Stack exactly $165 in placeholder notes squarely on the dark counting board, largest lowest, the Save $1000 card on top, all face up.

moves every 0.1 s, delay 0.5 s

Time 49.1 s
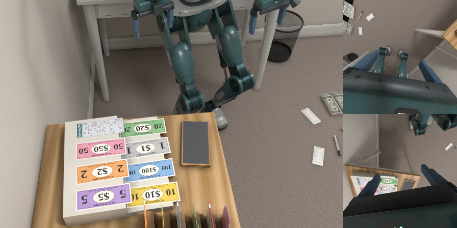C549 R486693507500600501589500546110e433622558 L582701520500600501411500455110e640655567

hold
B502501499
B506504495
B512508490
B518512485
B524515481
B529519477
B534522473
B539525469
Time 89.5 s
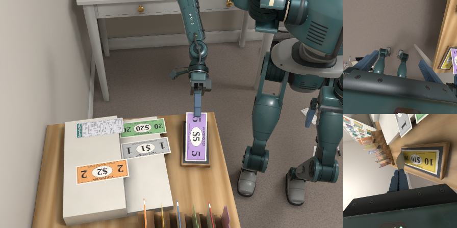C549 R521732445496549413502587549002e514665557 L606701407500600501402500522110e681656406

R500511503501500500511e490494490
R501505501e491492493
Re496496497
hold
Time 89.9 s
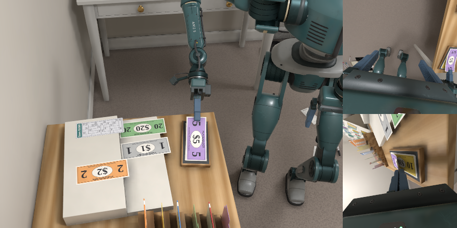C549 R521744450496549413502587549002e520676562 L606701407500600501402500522110e681656406

hold
hold
R500497510
R498493519500502500517
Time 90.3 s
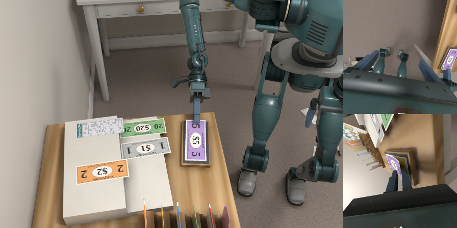C549 R521748451496550414503587550013e518677561 L606701407500600501402500522110e681655406

R486485515499511500500
R472479503499520501500
R462478494499526501500
R458480491499530501500
R456485490500532500500
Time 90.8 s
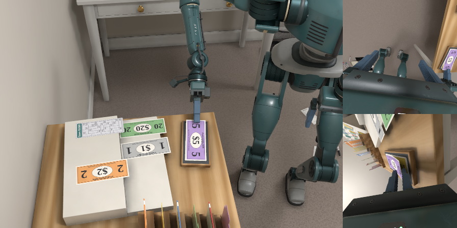C549 R521747453496550414503586550013e520676562 L606701407500600501402500522110e681655406

R456491491500533500500e473502463
R456496491500533500500e471507457
R457499491500533500500
R456500491500533500500
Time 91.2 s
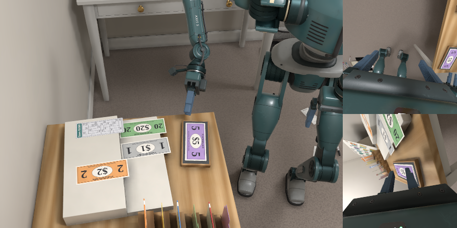C549 R511739456474549417515587547030e518667561 L606701407500600501402500522110e681655406

R457500491500532501500
R462499492500529501500
R469499493500524500500
R479499495500516500500
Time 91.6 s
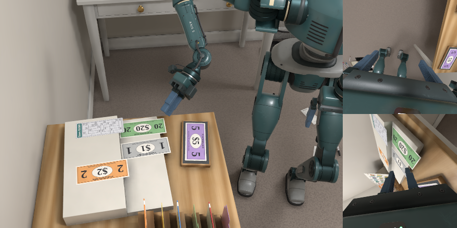C549 R490735452436550442538587533030e504668542 L606701407500600501402500522110e681655406

R488498497500510500500
R494499499500505500500
R497500500500502500500
R498500500
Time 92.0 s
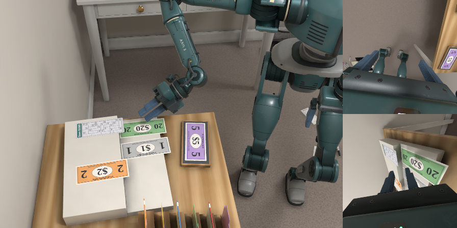C549 R475735449418550471547587516030e499669526 L606701407500600501402500522110e681655406

hold
hold
hold
R493507499
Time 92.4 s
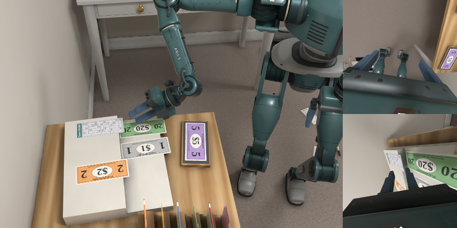C549 R468735447415550486549587507030e497670518 L606701407500600501402500522110e681655406

R486513499
R482514499
R483511499
R484508499
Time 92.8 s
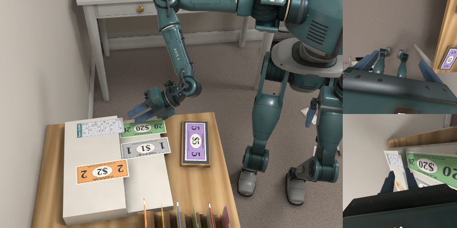C549 R468735447414550487549587507030e497670518 L606701407500600501402500522110e681655406

R486505498
R490503498
R494502499
hold
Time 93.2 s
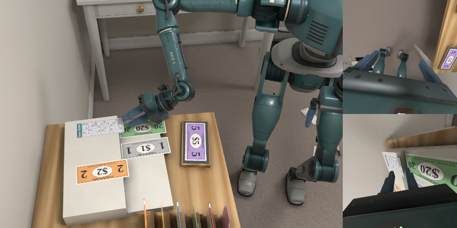C549 R461740447414550487549587507030e497670515 L606701407500600501402500522110e681655406

hold
R500500500500500500470
hold
hold
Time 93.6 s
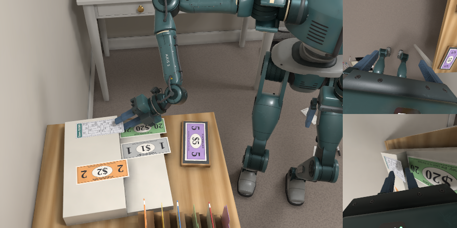C549 R457742446414550487549587507030e497670514 L606701407500600501402500522110e681655406

hold
hold
hold
hold
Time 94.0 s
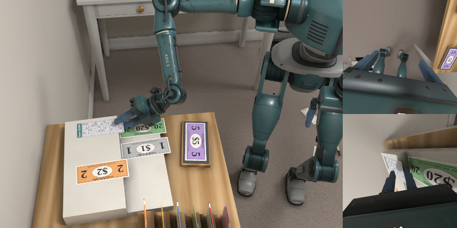C549 R456742446414550487549587507016e497670514 L606701407500600501402500522110e681655406

hold
R501485500
R502468500
R502454500
R503448500
R507446500500498500500
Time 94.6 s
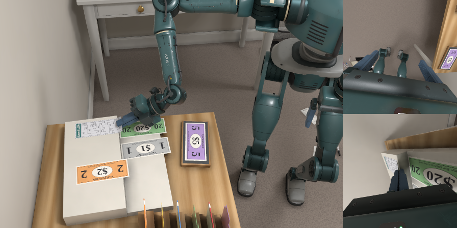C549 R456742446414550487549587507002e497670514 L606701407500600501402500522110e681655406

R513450499500494500500e507503525
R529469497500483500500e510507532
R545490494500472501500e514506539
R552504492500466501500e518505541
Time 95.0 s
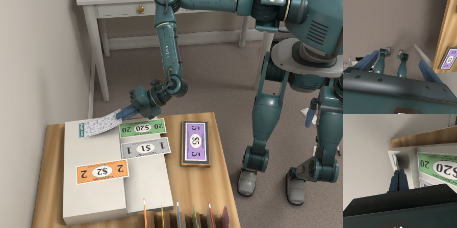C549 R457730446415550486550586507002e498669521 L606701407500600501402500522110e681655406

R554509492500465500500e520503539
R555511491500465500500e520500537
R556512492500464500500
R556512492500464499500
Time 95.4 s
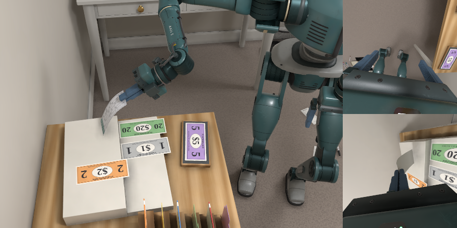C549 R464711446417551476549586513002e501670533 L606701407500600501402500522110e681656406

R555513493500465499500
R551512493500467499500
R547511494500470499500
R534508496500478499500
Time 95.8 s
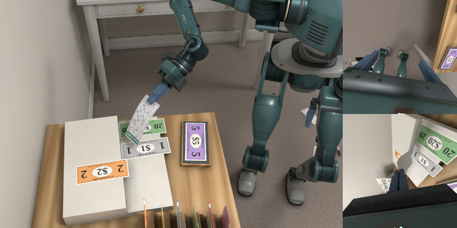C549 R487713442438550439535587535002e509672549 L606701407500600501402500522110e681655406

R520505498500487500500
R510503499500493500500
R505502499
R502501499501499500500
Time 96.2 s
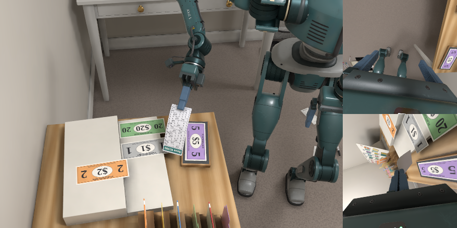C549 R510717439476550417514587548002e513666556 L606701407500600501402500522110e681655406

R501501500501499500500
hold
hold
hold
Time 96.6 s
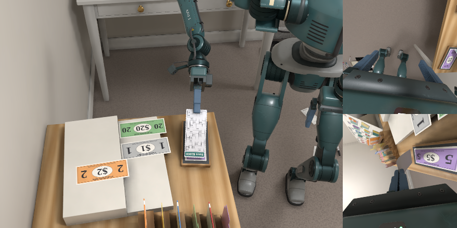C549 R520719438495549413503587549002e512663554 L606701407500600501402500522110e681655406

hold
hold
hold
hold
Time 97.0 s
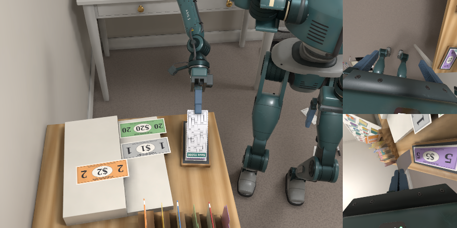C549 R521720438497550414503586550002e512662554 L606701407500600501402500522110e681655406

Re498492495
Re497488493
Re497488493
Re497488493
Re497488492
Re497488492
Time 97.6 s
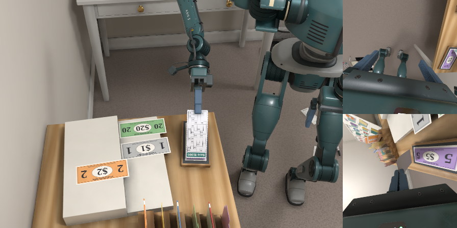C549 R520720438496550414503587550002e512662554 L606701407500600501402500522110e681655406

Re497487492
Re498489492
Re498488491
R500500500500500501500e498488490
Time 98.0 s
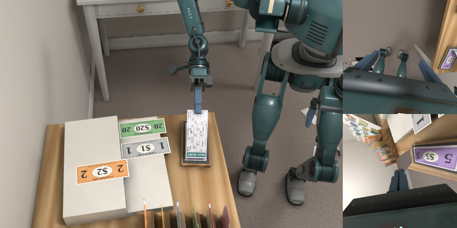C549 R521720438497550413503587550002e511656551 L606701407500600501402500522110e681655406

Re497485490
Re498486489
Re498486488
R499501500e498486487
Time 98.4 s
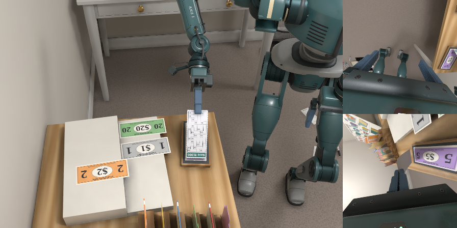C549 R521720438497550413503587550002e509651547 L606701407500600501402500522110e681655406

R499510504e496494488
R500522510
R500529517
R500531522501500500500
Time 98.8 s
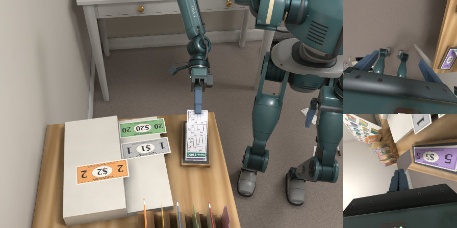C549 R521720438496550413503587550002e508645543 L606701407500600501402500522110e681655406

R501532522
R502532518
R500529513
R500526510
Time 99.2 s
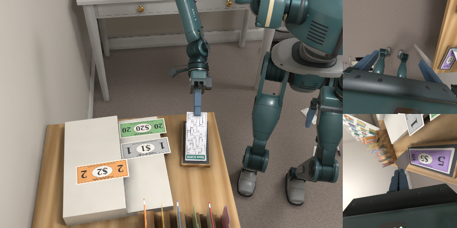C549 R521726440496549413503587549002e507644539 L606701407500600501402500522110e681655406

R500520507
R500514504500500500511
R500507502
hold
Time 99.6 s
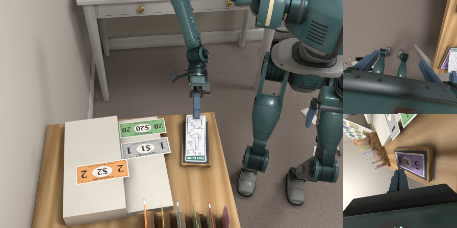C549 R521739449496550413503587550002e504650537 L606701407500600501402500522110e681655406

R500500500
hold
hold
R500498509
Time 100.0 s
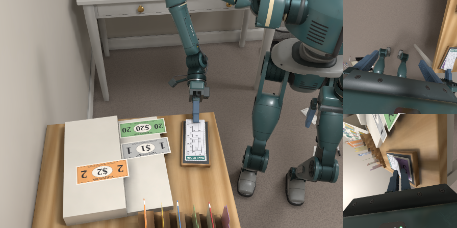C549 R521747451496550413503587550013e502656533 L606701407500600501402500522110e681655406

R501494518
R501487522
R501480521500500500537
R501470519
R501462518
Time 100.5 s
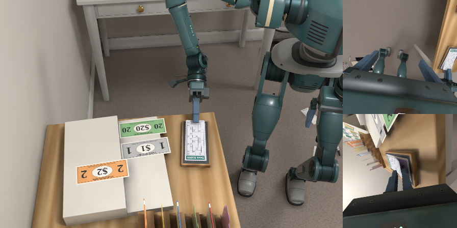C549 R521747452496550413503587550013e502656533 L606701407500600501402500522110e681655406

R501460516
R501463513
R501472509
R500482505
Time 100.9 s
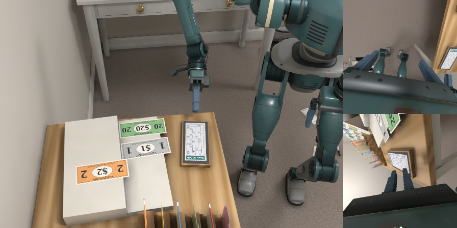C549 R521740461496550413503587550022e505648538 L606701407500600501402500522110e681655406

R500492502500500500500
hold
R500500500
hold
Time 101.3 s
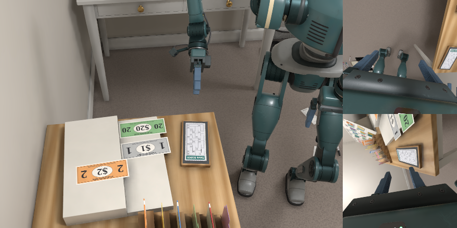C549 R522724467496550413503587550050e517629544 L606701407500600501402500522110e681655406

hold
hold
hold
hold
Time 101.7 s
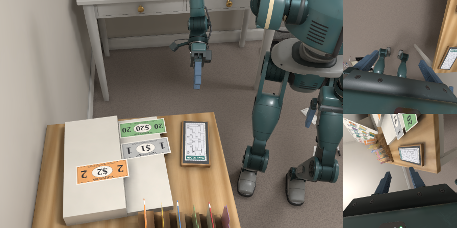C549 R522721468496550413503587550050e522623545 L606701407500600501402500522110e681655406

hold
hold
hold
hold
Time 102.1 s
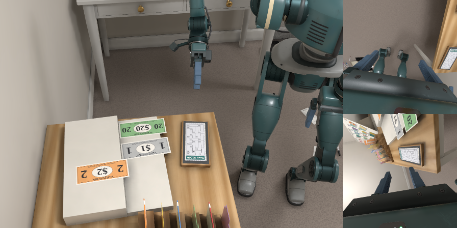C549 R522721468496550413503587550050e522623545 L606701407500600501402500522110e681655406

hold
hold
hold
hold
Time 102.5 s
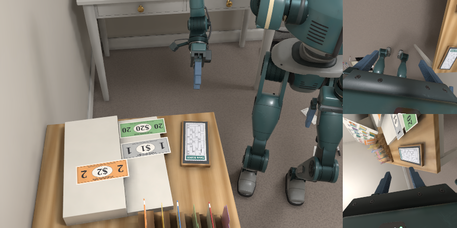C549 R522721468496550413503587550050e522623545 L606701407500600501402500522110e681655406

done
